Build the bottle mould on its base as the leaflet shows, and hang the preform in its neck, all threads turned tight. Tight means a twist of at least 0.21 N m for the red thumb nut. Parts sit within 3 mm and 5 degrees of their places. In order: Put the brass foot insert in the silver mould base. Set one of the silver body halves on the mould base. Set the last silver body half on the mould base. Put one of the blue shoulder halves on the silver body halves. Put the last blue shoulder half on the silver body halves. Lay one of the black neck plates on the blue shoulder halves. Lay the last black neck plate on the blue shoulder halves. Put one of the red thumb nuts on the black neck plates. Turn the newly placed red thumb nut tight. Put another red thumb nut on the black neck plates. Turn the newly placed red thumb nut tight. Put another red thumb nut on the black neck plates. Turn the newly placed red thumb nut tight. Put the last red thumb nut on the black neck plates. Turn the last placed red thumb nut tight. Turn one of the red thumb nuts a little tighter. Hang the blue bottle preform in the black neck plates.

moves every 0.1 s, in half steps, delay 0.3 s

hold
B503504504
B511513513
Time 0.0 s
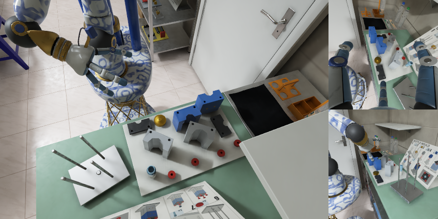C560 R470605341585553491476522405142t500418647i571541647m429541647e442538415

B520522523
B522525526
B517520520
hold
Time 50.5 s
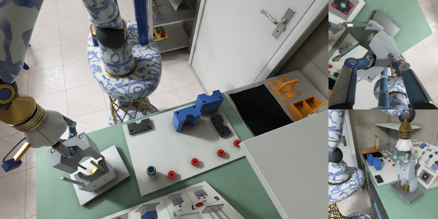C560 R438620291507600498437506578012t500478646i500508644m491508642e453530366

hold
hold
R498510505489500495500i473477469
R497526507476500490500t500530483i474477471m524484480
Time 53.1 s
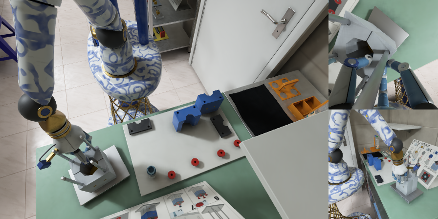C560 R437651292513597480438523575013t500473648i500506644m490505642e448533359

Rt500497499i506503500m495504501
Rt500492498i518508501m487508503
Rt500490498i524510502m486509504
Rt500495499m488507503
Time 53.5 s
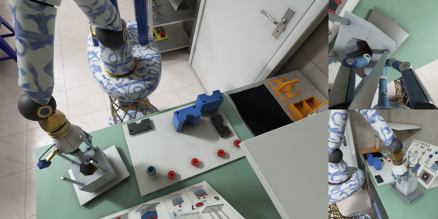C560 R437651292513597480438524575018t500469648i503507644m488506642e448533359

Rt500501500i513505501
Rt500505500i506502501
Rt500505500m498501501
hold
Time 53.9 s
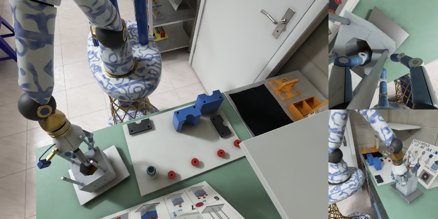C560 R437651292513597480439524575049t500461646i524516646m474515646e448533359

hold
hold
hold
R501502498
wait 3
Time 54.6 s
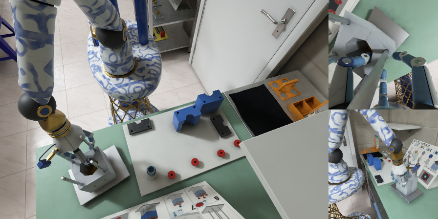C560 R437651292513597480439524575050t500467646i528517647m472516647e448533359

R499476502
R500450500
R502420501502500501500
R500398500504500502500
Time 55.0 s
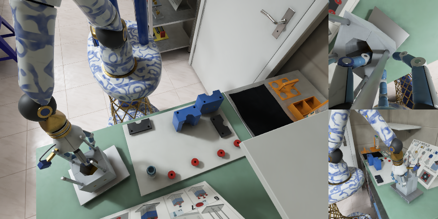C560 R437651292513597480439524575050t500467646i528517647m472516647e448533359

R503388499510498507500
R502386496519500513500
R502386496526500516500
R505386498526498516500t500497500i503501500m497502500
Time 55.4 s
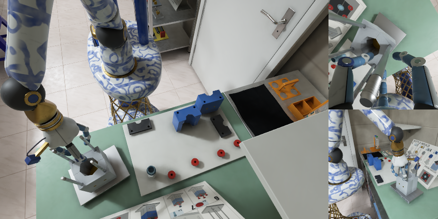C560 R437635292512597481438523575050t500467646i528517647m472516647e450529368

R520390509509486508500t500492500i508504500m493505500
R544400524492470499500t500490500i509505500m491506500
R579434543481446494500t500492500
R607476556476428494500
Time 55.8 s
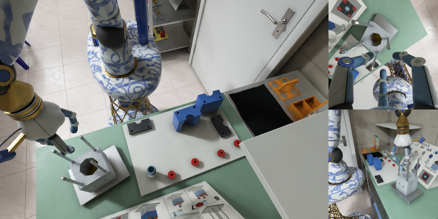C560 R438611292503600496436505577051t500466646i529517647m471516647e453528371

R619504561476418500500i502501500m498501500
R621516564476418505500
R621524562479418508500
R620528559484420512500
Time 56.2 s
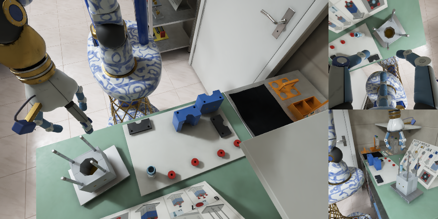C560 R453597300508599485413514548070t500457646i537521647m463522647e453524389

R620534559486422516500
R621538562488422517500
R618540560488422517500
R618542559490422518500
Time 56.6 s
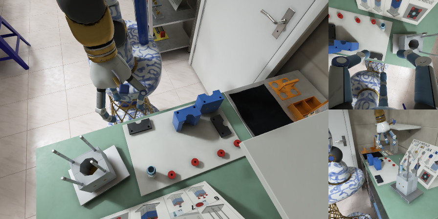C560 R479601313513596476401510487071t500456646i538522647m462522647e450524404

R617546558493422516500
R617548558494424515500
R616550560494424515500
R614552559496424514500
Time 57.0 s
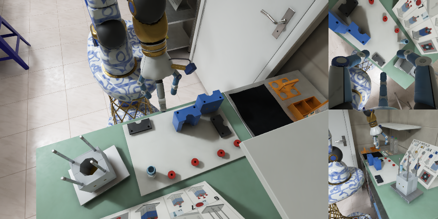C560 R505610326513596475425493435071t500456646i538522647m462522647e451524403

R613558556495424511500
R611562555495426507500
R604566552496430505500
R589570546496438500500
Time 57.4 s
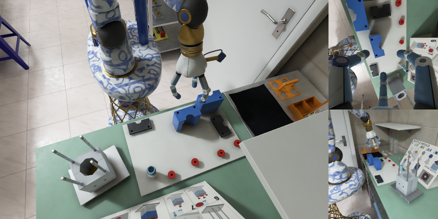C560 R529620338514597478473482405071t500456646i538522647m462522647e460524392

R555566529496462498500
R523554512499484497500
R505532502
hold
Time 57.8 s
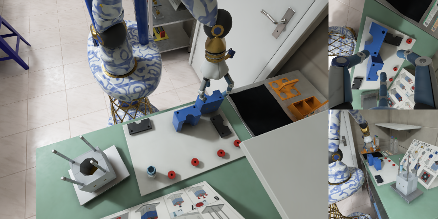C560 R551634349519597482524478406071t500456646i538522647m462522647e475528380

hold
R500500500
R502502501499500502500
R507514499496502514500
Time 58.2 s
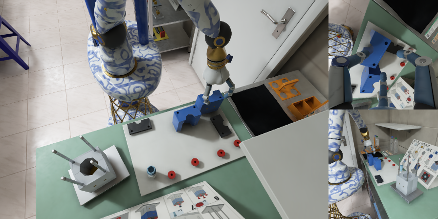C560 R554642351521596483531477408071t500456646i538522647m462522647e480531377

R511526494494504524500
R511536494494504519500
R503540497496502509500t500503500i497499500m502498500
R500536500t500505500i495497500m504497500
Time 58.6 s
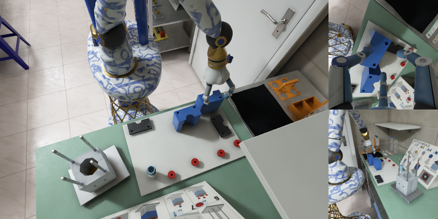C560 R555643351517597482531477408071t500456646i538522647m462522647e483532376

R500532500
R500520500t500505500i495497500m505498500
Rt500505500i495497500m505498500
Rt500505500i495497500m505497500
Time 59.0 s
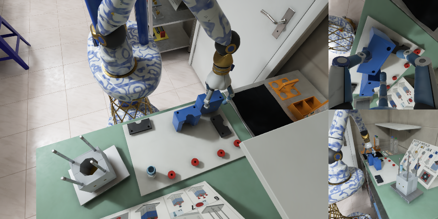C560 R556650350507598479531478408070t500457647i537521647m463521647e491536373

Rt500505500i495497500m505497500
Rt500505500i495497500m505497500
Rt500505500i495497500m505497500
Rt500505500i495497500m505497500
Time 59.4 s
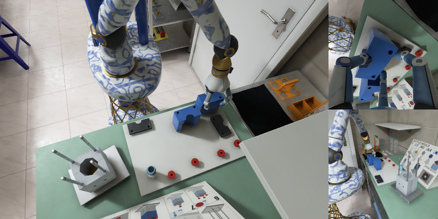C560 R556653350508598479531478408055t500464647i530518647m469518647e493537373

Rt500505500i495497500m505497500
R500500500499500502500t500502500i495497500m505497500
Rt500499500i495497500m505497500
Ri495497500m505497500
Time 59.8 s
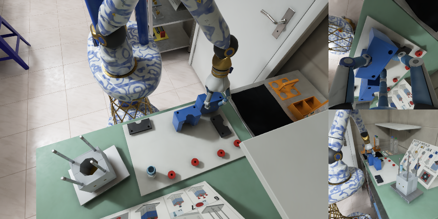C560 R556653350508597479531478408044t500470647i525515647m474515647e493537373

Ri495497500m505497500
Ri495497500m505497500
Ri495497500m505497500
Ri495497500m505497500
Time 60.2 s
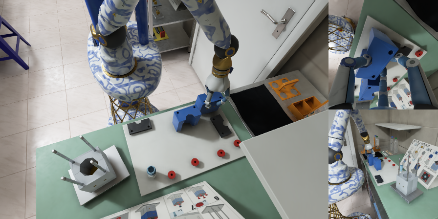C560 R556654350507597479532478408034t500470647i519511647m480512647e493537373

Ri495497500m505497500
Ri494496499m505497499
Ri494496499m506496499
Ri494496499m506496499
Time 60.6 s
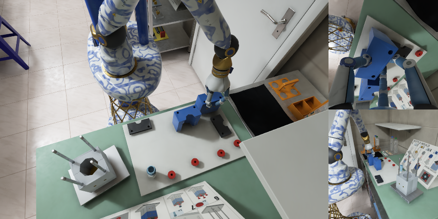C560 R556654350507597479532478408026t500470647i514508647m485509647e493537373

Ri494495499
Ri494495499m506496499
Rm506495499
Rt500513496i484489489m515490490
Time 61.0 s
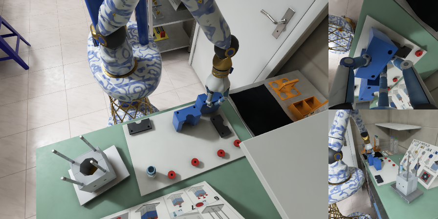C560 R556654349507597479532478408021t500470647i510507648m489507648e493537373

Rt500525490i472482475m527482476
Rt500533483i464478462m535478463
Rm533479465
R499496502t500531483i465478464m534479465
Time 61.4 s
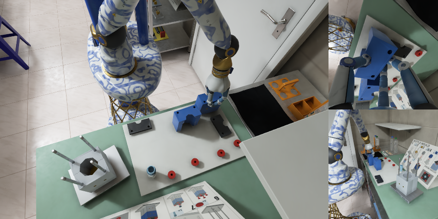C560 R556654349507597479532478408015t500470647i507506648m493506648e493537373

Rt500531484
hold
hold
hold
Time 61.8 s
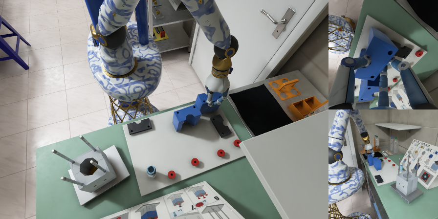C560 R556654350507597478532477408011t500473646i505505647m495505646e493538373

hold
hold
R499492502
hold
R497492501
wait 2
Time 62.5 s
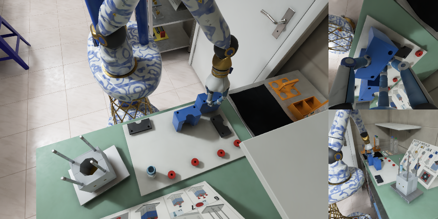C560 R556654350507597478532477408011t500473646i505505647m495505646e493537373

R499470502
R499444502
R500410500
R496378498500502500500
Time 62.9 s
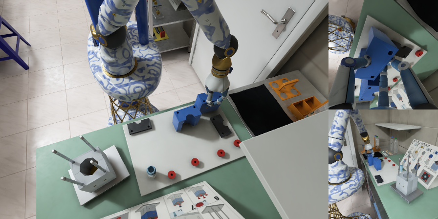C560 R556653350507597478532477408011t500473646i505505647m495505646e493537373

R474368489497516497500
R448378479495534496500
R424392464493552495500
R410406456492564492500
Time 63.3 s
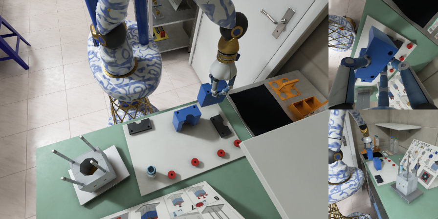C560 R555633349508597477530476408011t500473646i505505647m495505646e484532377

R399420451495572491500
R394428449497574492500
R391434445497576492500
R389436445500578491500
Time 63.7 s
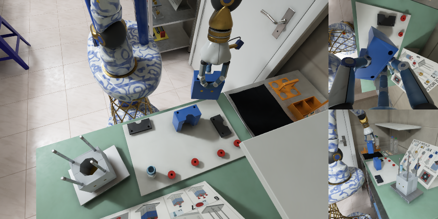C560 R538612341503595470490470405011t500473646i505505647m495505646e468525388

R387440444501580492500
R388444442503580493500
R386446441504582491500
R384448440504582491500
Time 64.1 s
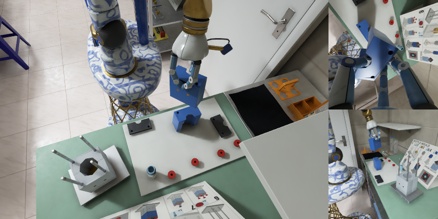C560 R514599330493595471439472426011t500473646i505505647m495505646e456524396

R381452439506584492500
R381458439507584494500
R379462436509584495500
R379466438511584496500
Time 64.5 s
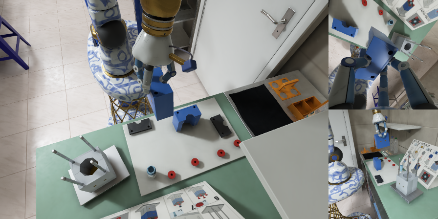C560 R490589318485597481406480474011t500473646i505505647m495505646e454524397

R377472437512586499500
R379482438511586500500
R384498440512582503500
R394512447511574505500
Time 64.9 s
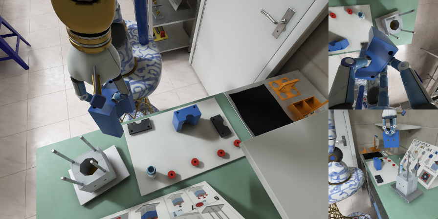C560 R464582305482598500407484533011t500473646i505505647m495505646e456524386

R427528463509550504500
R462534483505526504500
R488520497501510503500
R499506502
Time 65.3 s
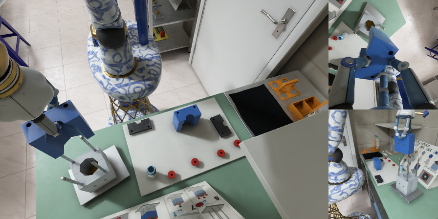C560 R440583294486597519441477577011t500473646i505505647m495504646e457530364

R502498501
hold
hold
hold
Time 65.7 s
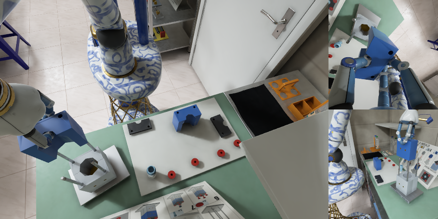C560 R437588293486597522447474581011t500473646i505505647m495504646e457533359

R502494501496500498500
R502496501
hold
R500494500
hold
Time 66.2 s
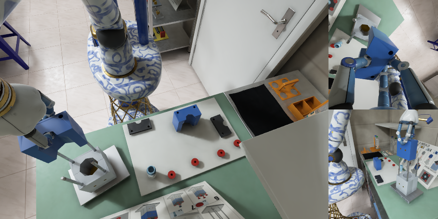C560 R438588292486597521447475581011t500473646i505505647m495504646e457532359

hold
R502502496501498498500
R502510495501496498500
R502510496
R500504500
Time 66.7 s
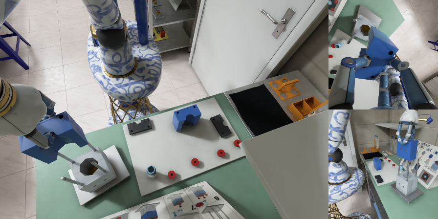C560 R438588292486597521446475581011t500473646i505505647m495504646e457532359

R500502500
R500504500
hold
hold
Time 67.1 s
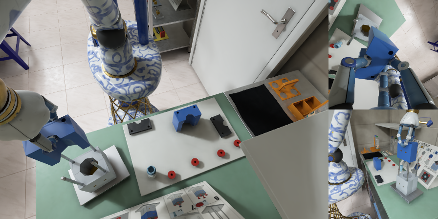C560 R438591292486597522445474579011t500473646i505505647m495504646e457533358

hold
hold
R502502501
R502508501
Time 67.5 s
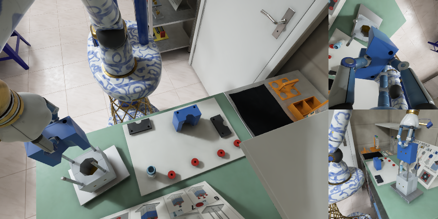C560 R438593292486597521445475580011t500473646i505505647m495504646e457533358

R500510500
R500508500
R499502502
hold
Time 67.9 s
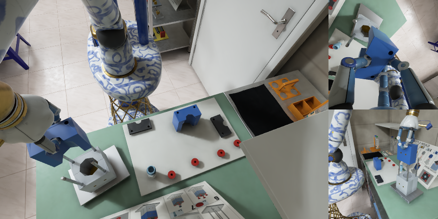C560 R438595292486597522445474579011t500473646i505505647m495504646e457533358

hold
R502512501
R502534501
R499554502499500497500
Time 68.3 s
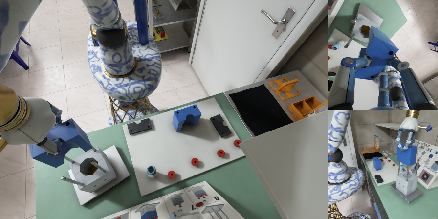C560 R438596292486597522445474579011t500473646i505505647m495504646e457533358

R499564502
R499568502
R501564503e496506489
R501550503e495504491
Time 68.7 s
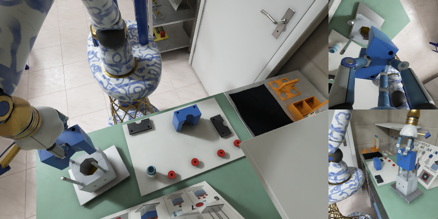C560 R438604292487597522445475579011t500473646i505505647m495504646e457533358

R499534502e498502495
R499520502e499502497
R499514502e499502497
hold
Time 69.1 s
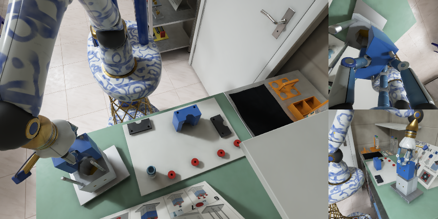C560 R438620292487597522445475579011t500473646i505504647m495504646e457535355

R501498503
hold
hold
R499500502t500516494i480487485m519488486
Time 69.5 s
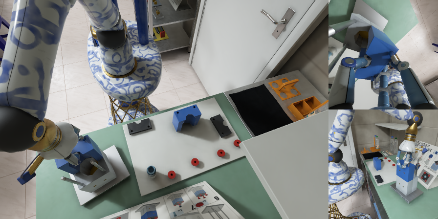C560 R438623292487597521445475580011t500473645i505504647m495504646e457535354

Rt500501500i499500500m501500500
R499498502t500499500i501500500m499500500
Rt500499500i501501500m499501500
Rt500499499i501500499m499500499
Rt500499499i502501499m498501499
Rt500491500i510505499m489505499
Rt500483500i520510499m480511500
Rt500479500i525513500m475513500
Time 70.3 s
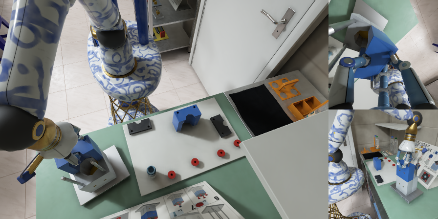C560 R438623292487597521445476580017t500470646i507506647m493506647e457535354

Rt500484501i522512501m478512501
Rt500493500i514508500
Rt500500501
Rt500504500
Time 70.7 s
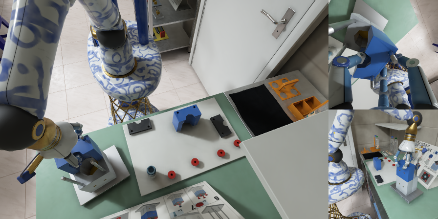C560 R438623292487597521445476580041t500458646i518512646m481512646e457535354

Rt500505500
Rt500505500i501500500
Rt500505500
R500496500t500504500
